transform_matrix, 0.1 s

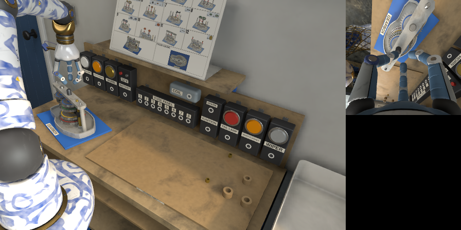R 470 348 204, -3 2 -100, 98 -21 -4, 25, tips 0 -20 146, 18 11 146, -18 10 146. Base. Camera -125 -476 685, 72 42 -55, 54 -84 7
matrix: 0.208 0.978 -0.033 0.470 0.978 -0.207 0.020 0.348 0.013 -0.036 -0.999 0.204; gripper: 0.025; thumb: 0.000 -0.020 0.146; index: 0.018 0.011 0.146; middle: -0.018 0.010 0.146
base: 0.000 0.000 0.000

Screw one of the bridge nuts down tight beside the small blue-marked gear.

matrix: 0.191 0.981 -0.026 0.472 0.982 -0.190 0.014 0.296 0.009 -0.028 -1.000 0.196; gripper: 0.019; thumb: 0.000 -0.019 0.146; index: 0.017 0.011 0.146; middle: -0.017 0.009 0.146
